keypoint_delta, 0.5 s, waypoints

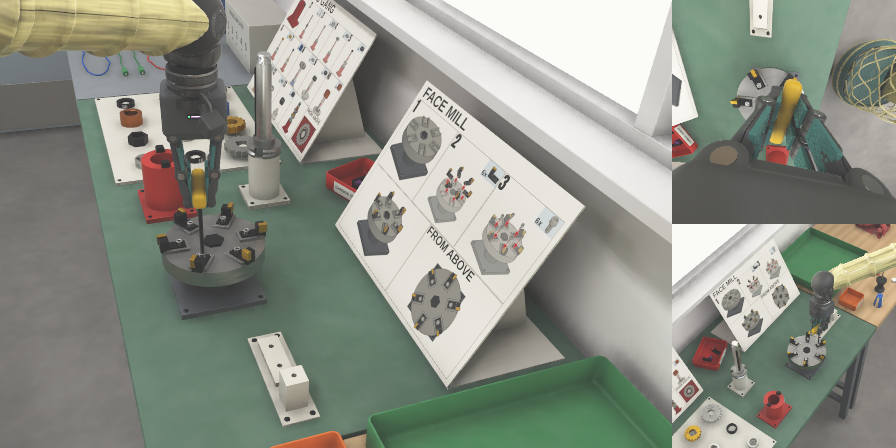R -161 491 844, 0 100 1, -98 0 -18, 17. Camera 700, 3 54 84, 100 -5 0

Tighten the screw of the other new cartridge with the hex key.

R499493501484501502519501497
